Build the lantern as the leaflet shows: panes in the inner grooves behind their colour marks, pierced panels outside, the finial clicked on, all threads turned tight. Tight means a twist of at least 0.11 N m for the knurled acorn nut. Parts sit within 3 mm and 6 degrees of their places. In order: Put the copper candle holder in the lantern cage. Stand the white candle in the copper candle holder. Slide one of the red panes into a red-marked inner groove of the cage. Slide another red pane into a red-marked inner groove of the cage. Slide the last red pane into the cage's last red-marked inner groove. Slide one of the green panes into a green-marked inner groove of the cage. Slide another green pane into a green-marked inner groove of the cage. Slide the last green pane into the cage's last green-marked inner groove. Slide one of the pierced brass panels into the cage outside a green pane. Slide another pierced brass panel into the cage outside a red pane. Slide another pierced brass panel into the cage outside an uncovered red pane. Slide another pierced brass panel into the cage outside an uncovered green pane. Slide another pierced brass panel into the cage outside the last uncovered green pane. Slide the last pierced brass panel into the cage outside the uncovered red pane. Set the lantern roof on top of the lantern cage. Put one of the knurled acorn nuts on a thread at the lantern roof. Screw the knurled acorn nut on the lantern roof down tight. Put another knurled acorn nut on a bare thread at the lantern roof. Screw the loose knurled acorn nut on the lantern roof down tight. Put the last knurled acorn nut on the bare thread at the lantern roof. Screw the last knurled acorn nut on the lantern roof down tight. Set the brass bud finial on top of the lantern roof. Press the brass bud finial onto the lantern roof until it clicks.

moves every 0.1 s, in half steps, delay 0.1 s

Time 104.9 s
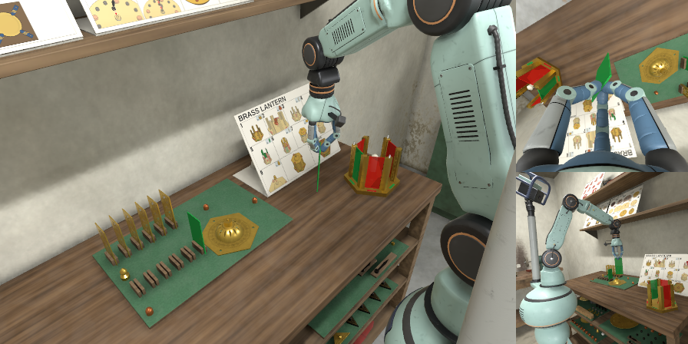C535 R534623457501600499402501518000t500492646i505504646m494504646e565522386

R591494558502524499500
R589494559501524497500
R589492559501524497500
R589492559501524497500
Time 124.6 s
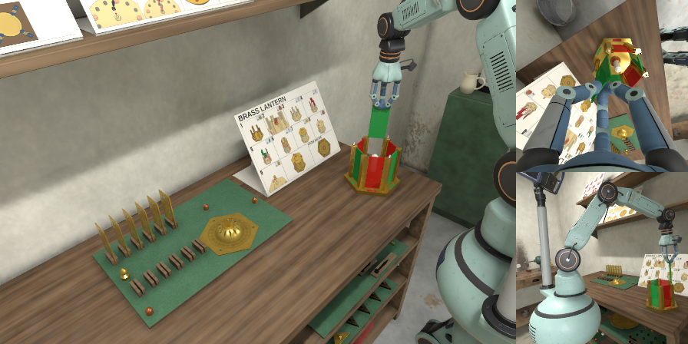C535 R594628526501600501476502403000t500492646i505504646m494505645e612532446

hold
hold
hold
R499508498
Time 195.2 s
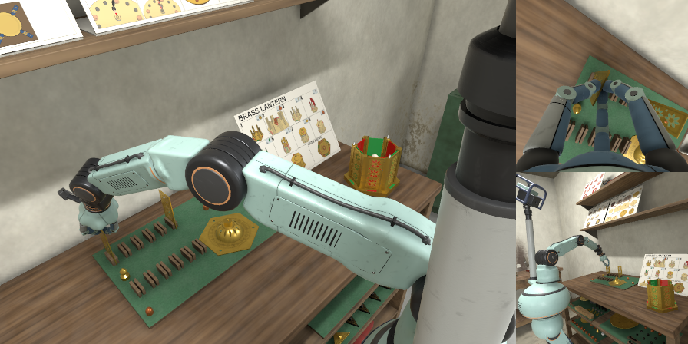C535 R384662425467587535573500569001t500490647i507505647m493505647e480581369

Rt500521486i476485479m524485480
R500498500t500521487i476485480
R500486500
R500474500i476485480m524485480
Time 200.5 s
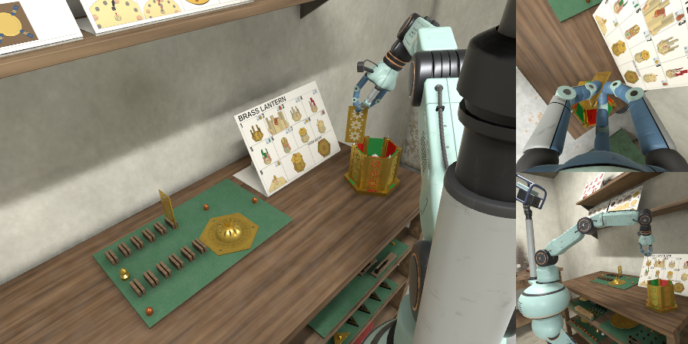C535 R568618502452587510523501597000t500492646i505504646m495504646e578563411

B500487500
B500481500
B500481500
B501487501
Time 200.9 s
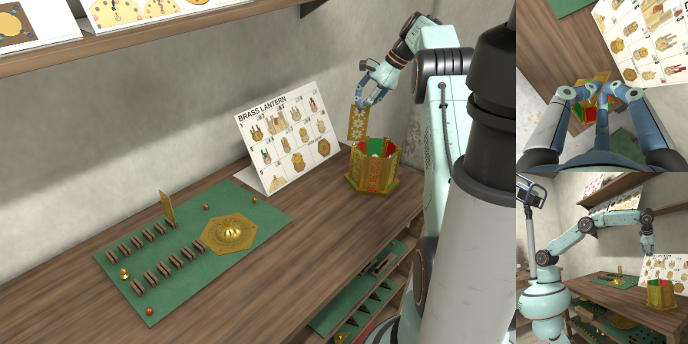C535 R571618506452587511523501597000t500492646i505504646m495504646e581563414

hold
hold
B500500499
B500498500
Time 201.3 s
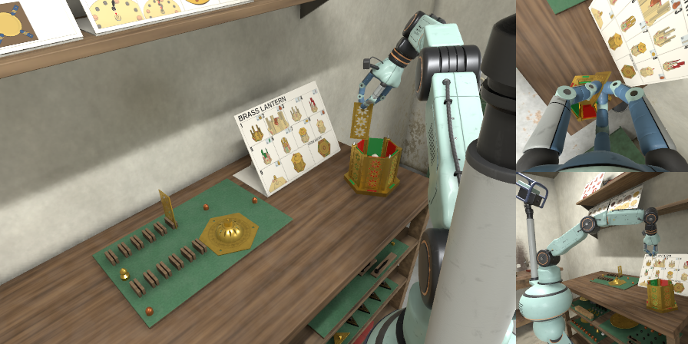C535 R573618508452587510523501597000t500492646i505504646m495504646e584563417

B500496500
B500495500
B500495500
B500494500
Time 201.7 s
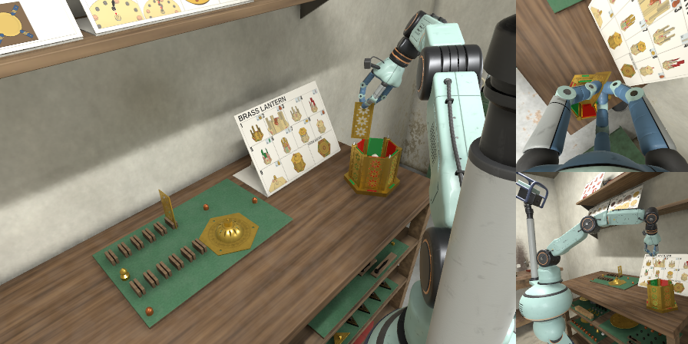C535 R575618509452587510523501597000t500492646i505504646m495504646e585563418

B500493500
B500492500
B500492500
B500491500
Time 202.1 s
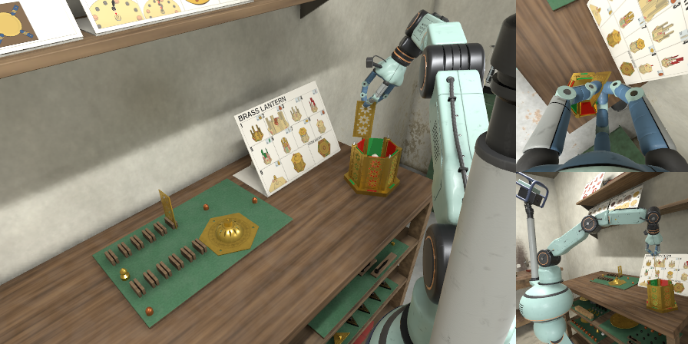C535 R577618511452587510523501597000t500492646i505504646m495504646e587563420

B500491500
B500490500
B500490501
B500490501
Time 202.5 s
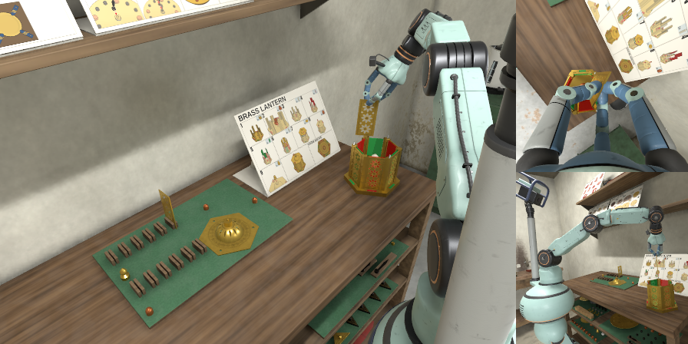C535 R580618514452587510523501597000t500492646i505504646m495504646e590563423

B500490500
B500489500
B501489500
B501489500
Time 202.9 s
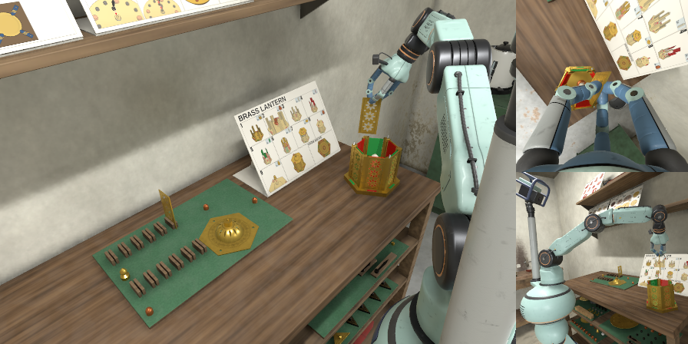C535 R583618517452587510523501597000t500492646i505504646m495504646e593563426

B500490500
B500490500
B500490500
B500490500
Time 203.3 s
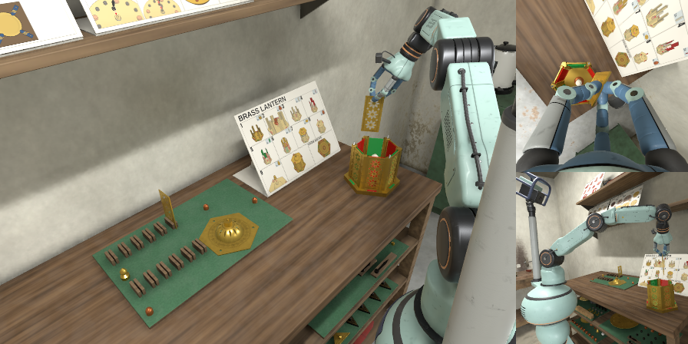C535 R586618520452587510523501597000t500492646i505504646m495504646e596563429

B500491500
B500491500
B500492500
B500493501
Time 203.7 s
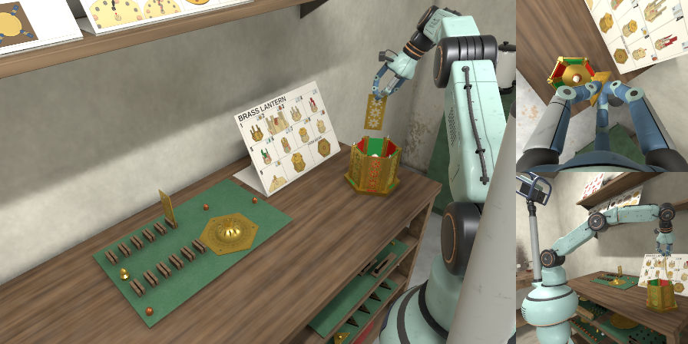C535 R589618523452587510523501597000t500492646i505504646m495504646e599563432

B500493501
B500494500
B500495500
B500496500
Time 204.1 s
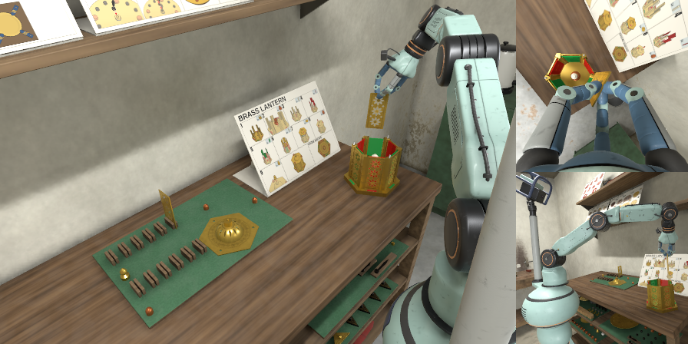C535 R591618525452587510522501597000t500492646i505504646m495504646e601563434

B500496500
hold
B501498500
hold
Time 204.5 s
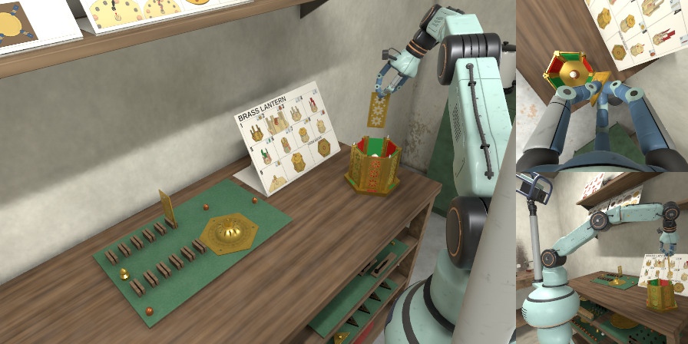C535 R592618527452587510522501597000t500492646i505504646m495504646e602563435

hold
B500503500
B500509500
B500510500
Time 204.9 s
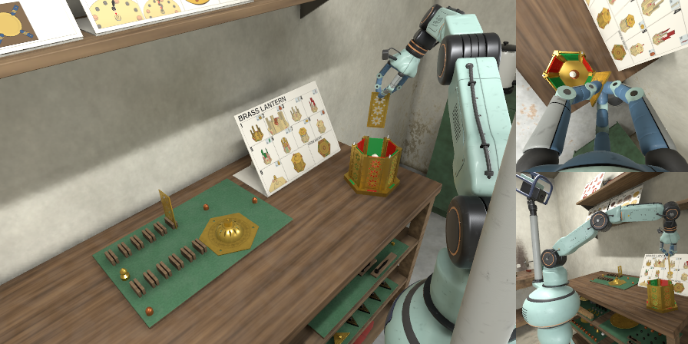C535 R592618527452587510522501597000t500492646i505504646m495504646e602563435

hold
hold
hold
Ri477485480
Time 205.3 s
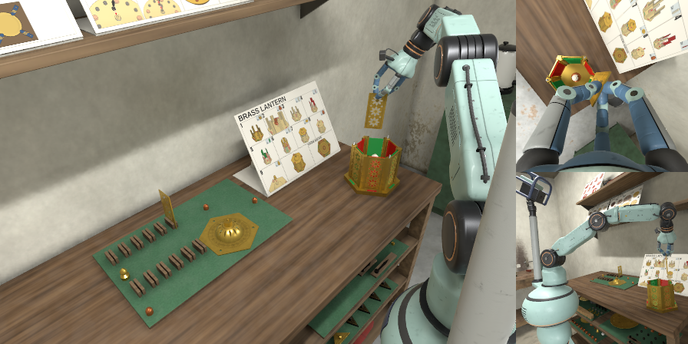C535 R590618524452587510522501597000t500492646i505504646m495504646e600563433

Rm523485480
Ri478485480
Rm522485480
Ri479485480
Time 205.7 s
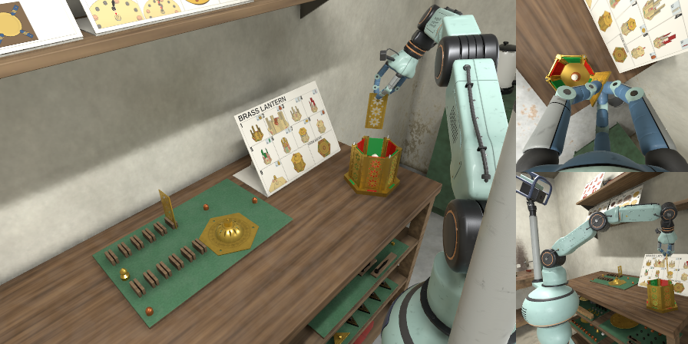C535 R590618525452587510522501597000t500492646i505504645m495504645e600563434

Rm521486481
Ri480485481m520486481
hold
Ri481485481m519485481
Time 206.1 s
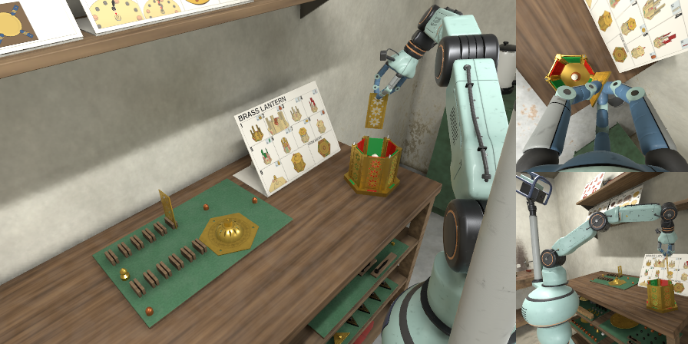C535 R590618525452587510522501597000t500492646i505504645m495504645e600563434

Rm519485482
Rm518485482
R500500500i481485482m519485482
R503506503i480485482m520485482
R506514504i479485483m521485483
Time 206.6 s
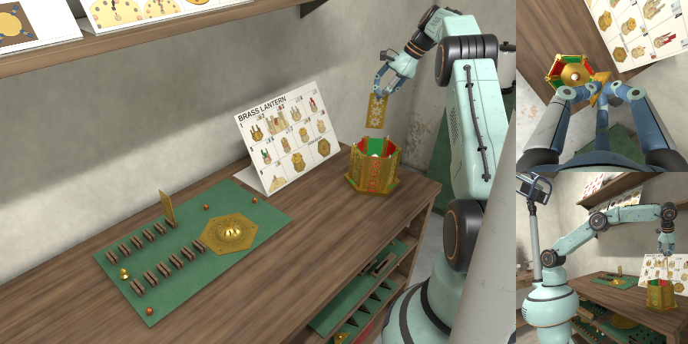C535 R590618525452587510522501597000t500492646i505504644m494504644e600563434

R510520507
R513524510i478485482
R513526510m522485482
R512528508498500501500
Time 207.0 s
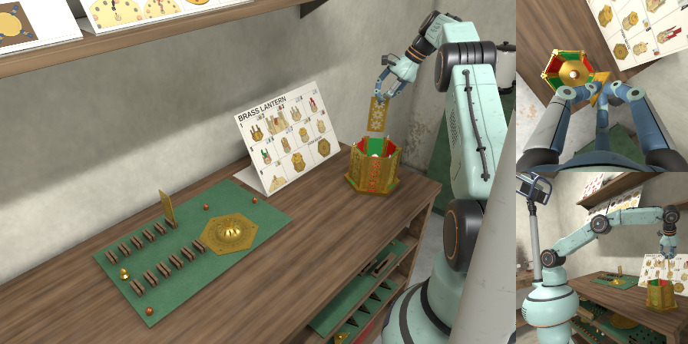C535 R592623527452587510522501597000t500492646i505504645m494504644e602567435

R510522507i477485482m523485482
R508518508
hold
Ri476485481m524485481
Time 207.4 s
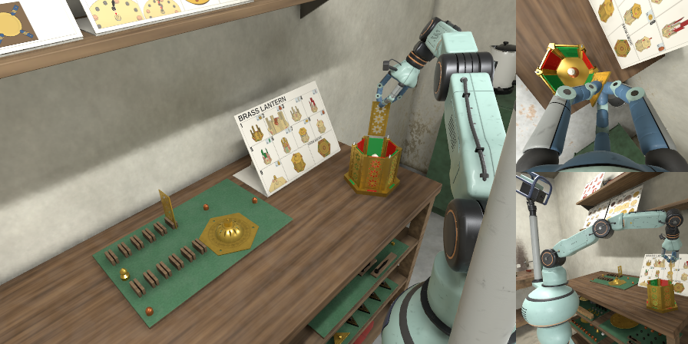C535 R594627528452587509522502597000t500492646i505504645m495504645e603573438

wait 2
R500500500
R502502499
R502504499
R502506499
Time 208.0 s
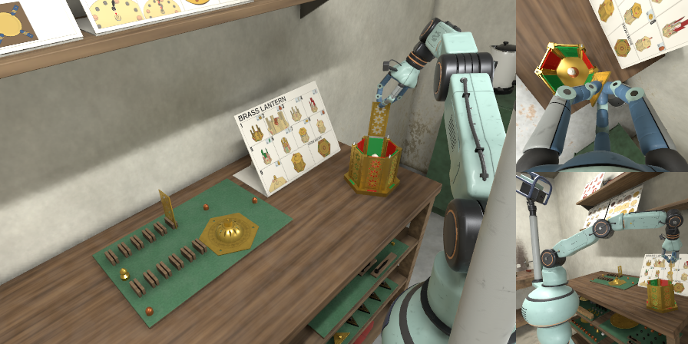C535 R594627528452587509522502597000t500492646i505504645m495504645e604573438

R502510499
R500510500
R500508500
R500506500
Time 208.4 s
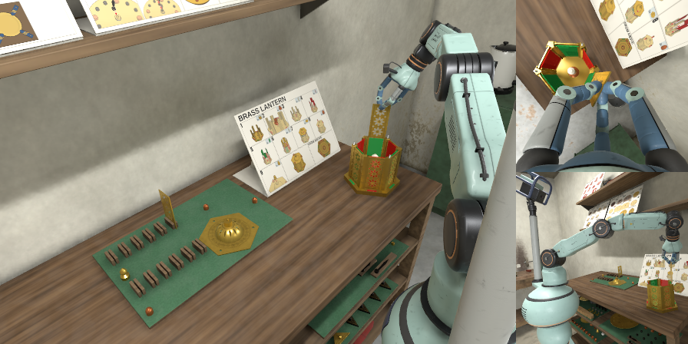C535 R595629528452587509522502597000t500492646i505504645m495504645e604573438

hold
hold
hold
R500510500
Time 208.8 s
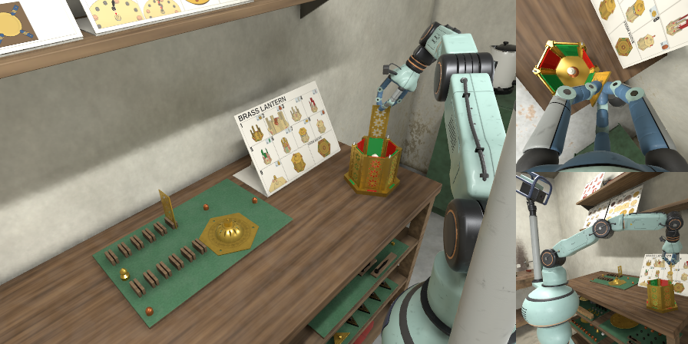C535 R595630528452587509522502597000t500492646i505504645m495504645e604573438

R500524500
R500542500
R500554500
R498562501500498500500
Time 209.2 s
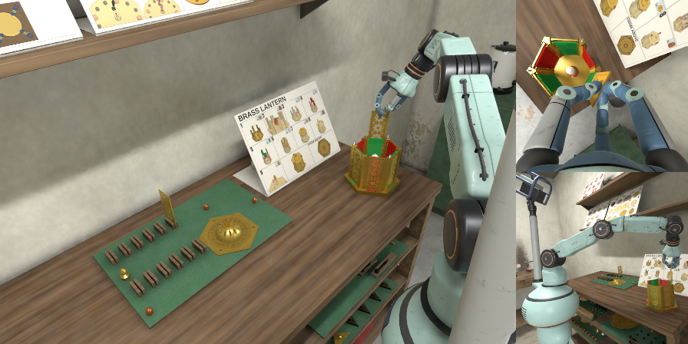C535 R595637528452587509522502597000t500492646i505504645m495504645e604574438

R498562501
R500562500
R500558500
R500546500
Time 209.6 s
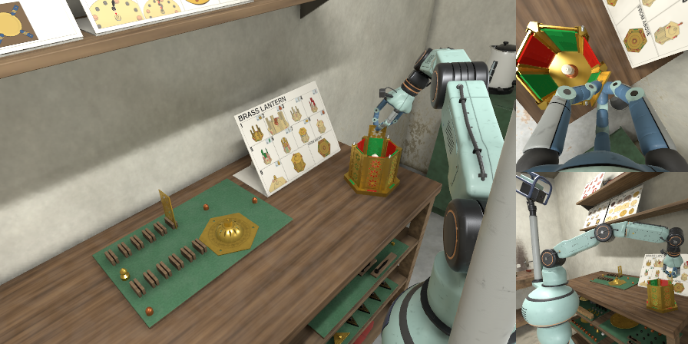C535 R594652528451587509522502598000t500492646i505504645m495504645e604580440

R500530500502500499500
R500514500
hold
hold
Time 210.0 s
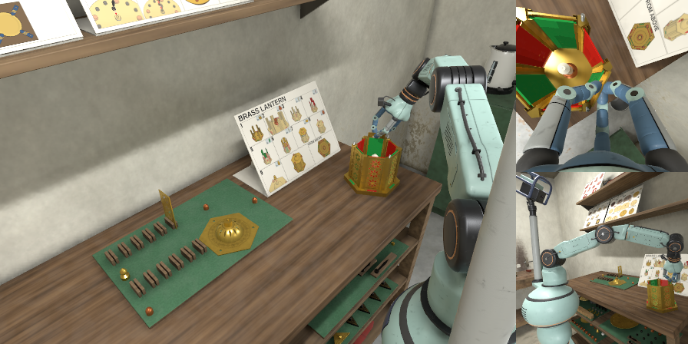C535 R594656528452587510521501598000t500492646i505504645m495504645e604581440

R500500500t500515491i482488486m519489487
Rt500505497i493496496m507496496
Rt500499500i501500500m499500500
Rt500497500i503502500m497501500
Rt500496500i504502500m496502500
Rt500495499i505502500m495502500
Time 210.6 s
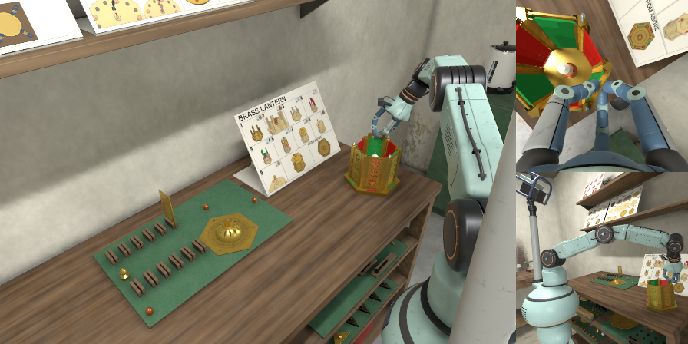C535 R594656528452587510522501598004t500488647i507506646m492505646e604581440

Rt500497500i505502501
Rm497501501
Rm498501501
hold
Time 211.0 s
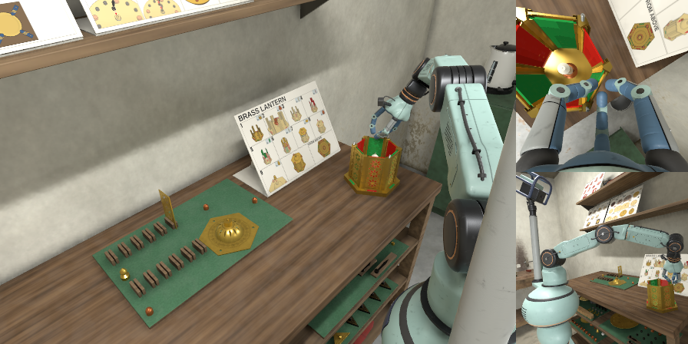C535 R594656528452587510522501598013t500485646i512508647m487507647e604581440

R500498500i501500500
R500488500
R500474500
R499460498
R494450496502498499500t500498500i502501500m498501500
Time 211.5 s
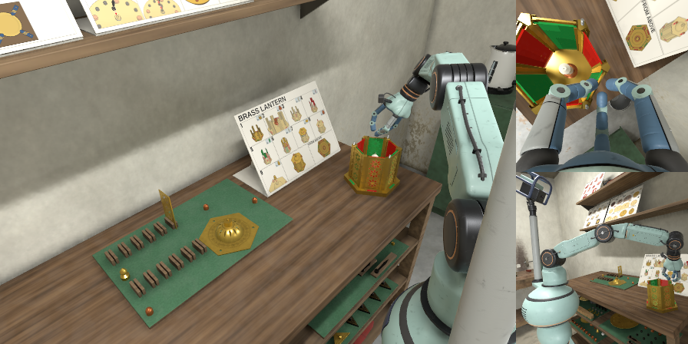C535 R594652528452587510522501598014t500485647i513508647m487508647e604580440

R474460490505490498500
R450476481509482496500t500499500
R426490471515474494500
R407496462521468493500
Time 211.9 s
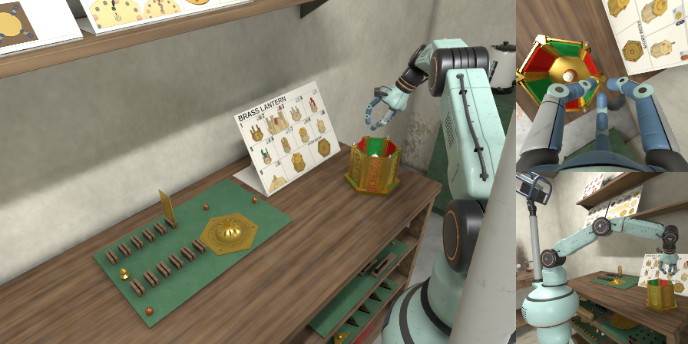C535 R587645525453588510512495599018t500483647i515509647m485508647e600570437

R401500458523464492500
R401502458522464490500
R402502460520464491500
R400502461520464491500
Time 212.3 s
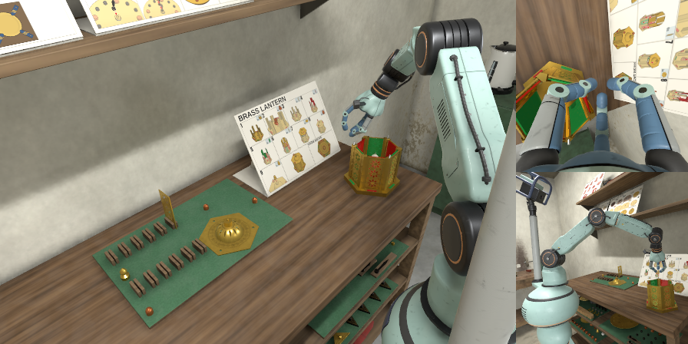C535 R562645515455589513482476595018t500483647i515509647m485509647e584552429

R399502459522464490500
R399502459522462490500
R402500460520464491500
R402500460520464491500
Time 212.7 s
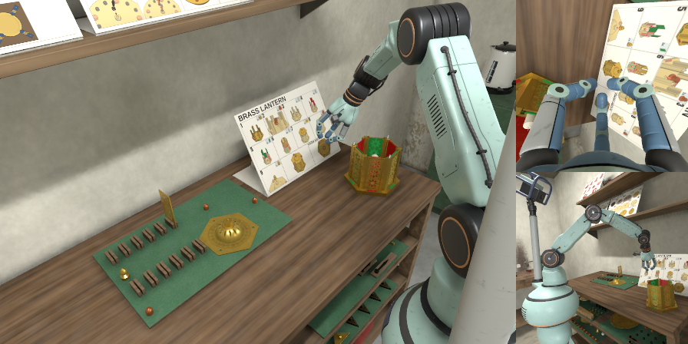C535 R543646508458589516457465583018t500483647i515509647m485509647e576546424

R400502461519464489500
R399502459519464489500
R399500459519464489500
R402502460519464489500
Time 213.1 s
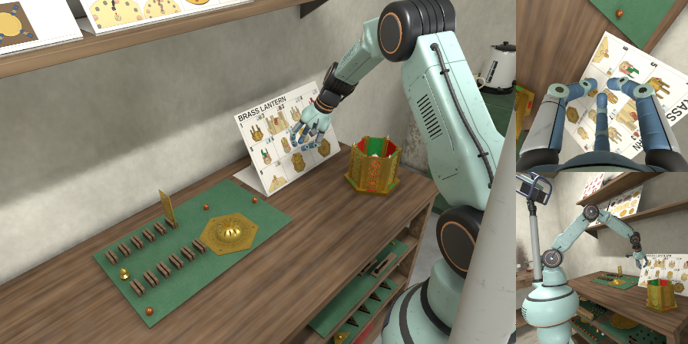C535 R521646499460590519434458563018t500483647i515509647m485509647e565542417

R400502461519462489500
R400502461519462489500
R400502461519464489500
R400502461519464489500
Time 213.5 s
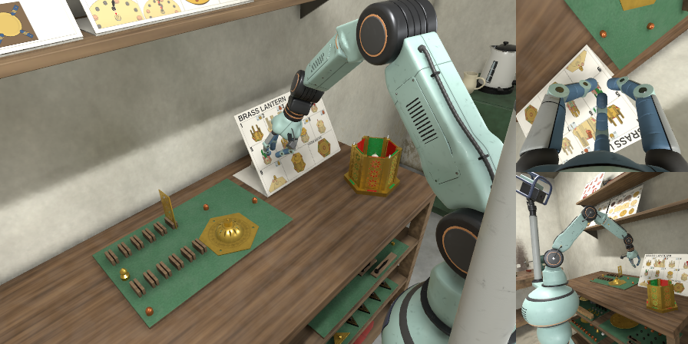C535 R499647490463590521417457535018t500483647i515509647m485509647e554541412

R400502461519464487500
R400502461519464487500
R399500459519462487500
R397502460517462488500
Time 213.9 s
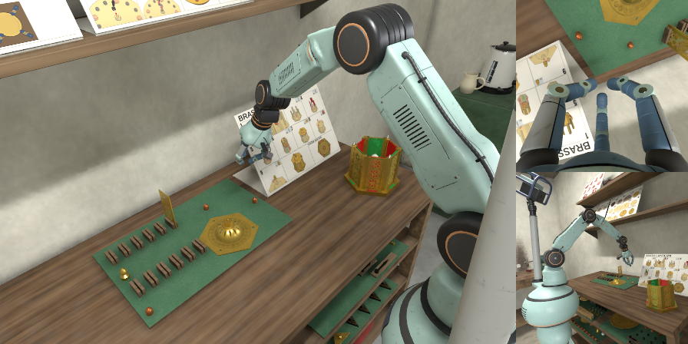C535 R477647481465591524407463504018t500483647i515509647m485509647e544543408

R398502462517464488500
R400502461519464487500
R399502459519464487500
R402502460516464486500
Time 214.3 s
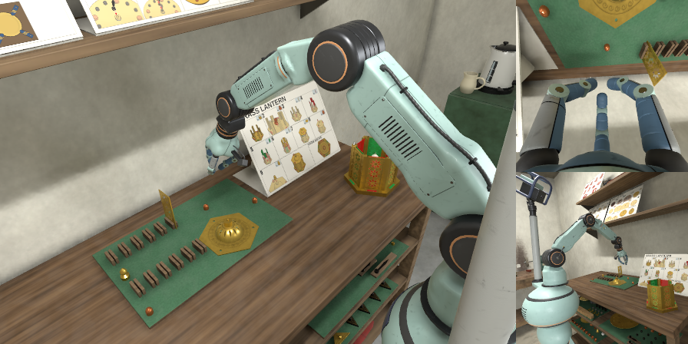C535 R452648471467591527408476470018t500483647i515509647m485509647e529550403

R400502461516464486500
R400502461518462486500
R402504462516464486500
R408506464514468487500
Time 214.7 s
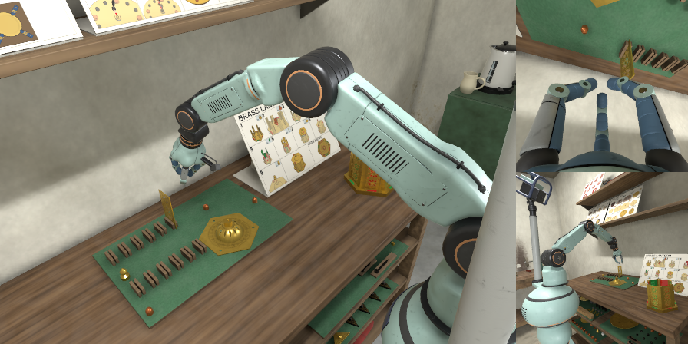C535 R433648464470591529417490446018t500483647i515509647m485509647e520557400

R429518472511474491500
R451532482508482494500
R474534492505490498500
R489528496
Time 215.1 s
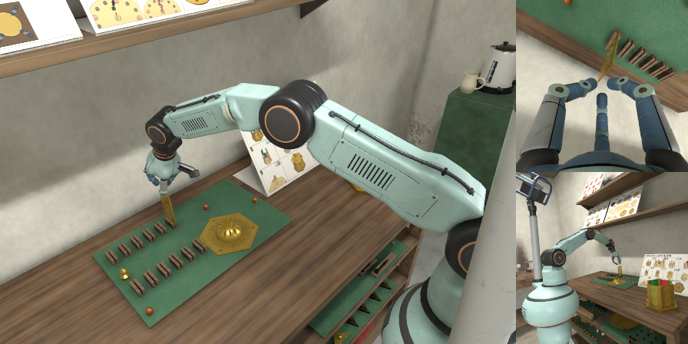C535 R419654458471591531427500431018t500483647i515509647m485509647e509572397

R497516499
R500506500500500500500
hold
hold
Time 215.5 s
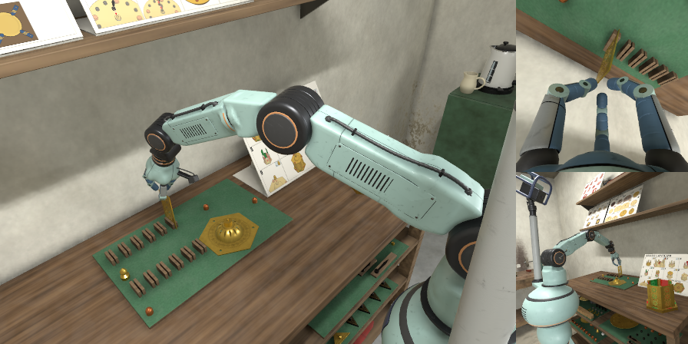C535 R418656458471591531428500431018t500483647i515509647m485509647e509574397

R501506502
R502514504
R502520504
R502522504500498500500t500505500i496497500m504497500
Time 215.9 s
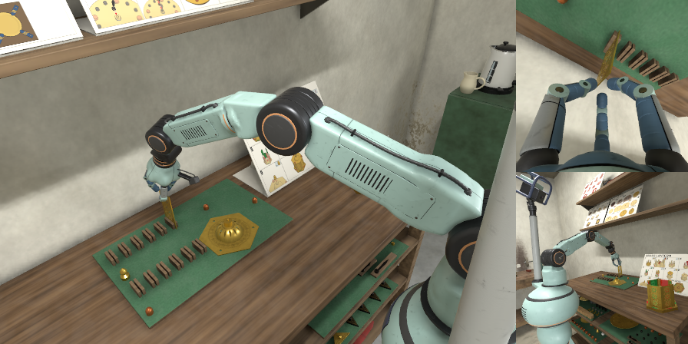C535 R418658459471591531427500431018t500483647i515509647m485509647e508574397

R501520502
R500516500t500505500i496497500m505497500
R500510500t500505500i495497500m505497500
Rt500505500i495498500m505498500
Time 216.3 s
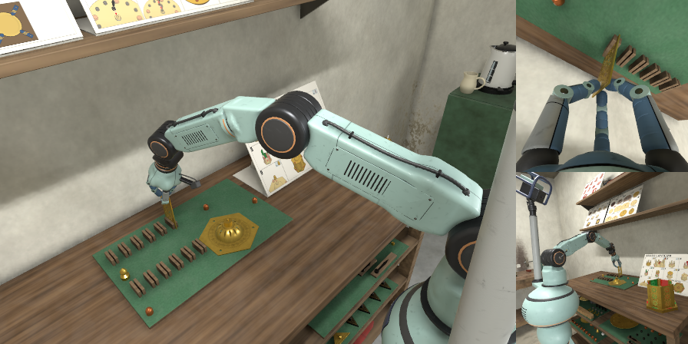C535 R418662459471591531428500431008t500488647i511506647m489506647e508577398

Rt500500499i495497500m501500500
Rt500499499i495496499
R500500500t500506497i494495496m507495496
Rt500515493i485491489m517489489
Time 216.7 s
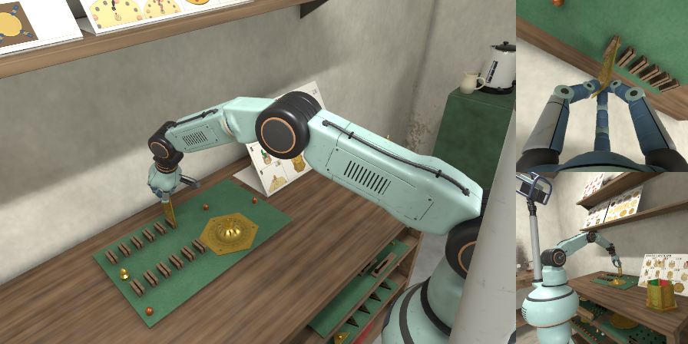C535 R418662459471591531428500431004t500488647i506504647m491505647e508577398

Rt500522488i477486481m525485481
R500496500t500522487i476485479m525485480
R500486500
R500474500
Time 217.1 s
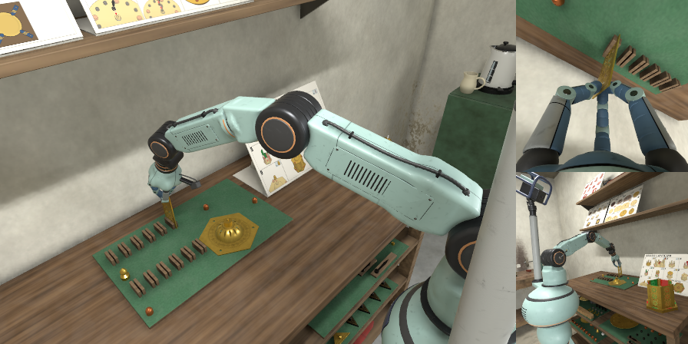C535 R418662459471591531428500431000t500492646i505504646m495504646e508577398

R500470500
R500472500
R500482500
hold
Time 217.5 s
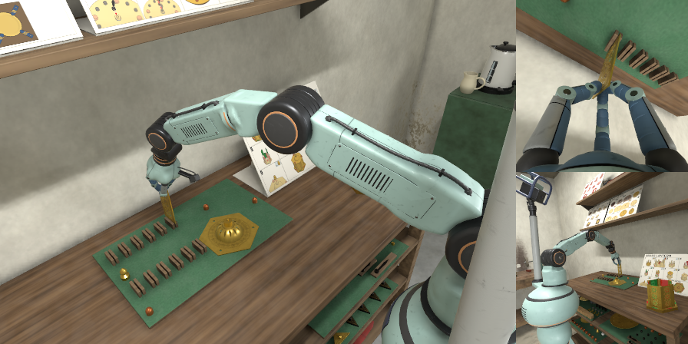C535 R418656459471590531428500431000t500492646i505504646m495504646e509574398

hold
R511498504498504501500
R526494510497508499500
R550488519495514498500
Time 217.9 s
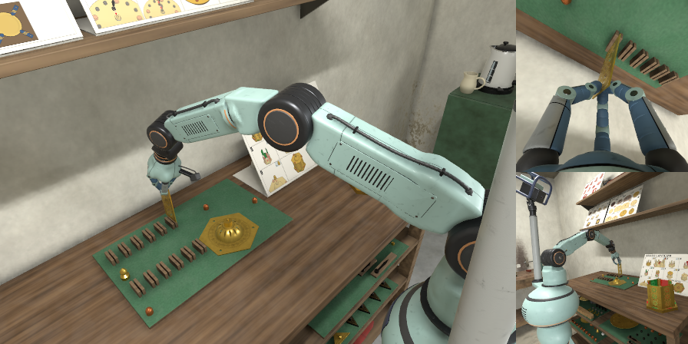C535 R420655460471591531427500432000t500492646i505504646m495504646e509573398

R571482528495520498500
R587478534495524498500
R596478539492526497500
R598478540492526497500
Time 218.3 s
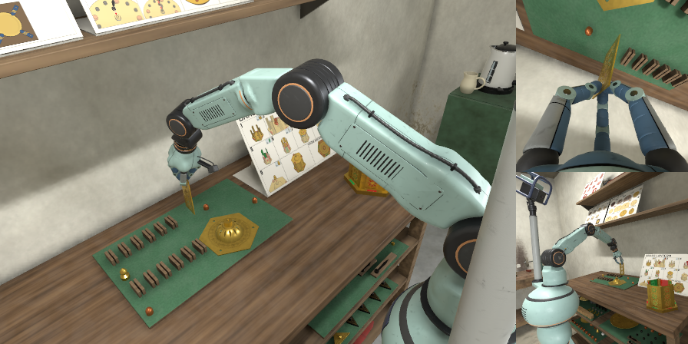C535 R436651466477592531417498444000t500492646i505504646m495504646e516563400

R598476540494528496500
R598476540496528495500
R598476540496530495500
R598476540497530497500
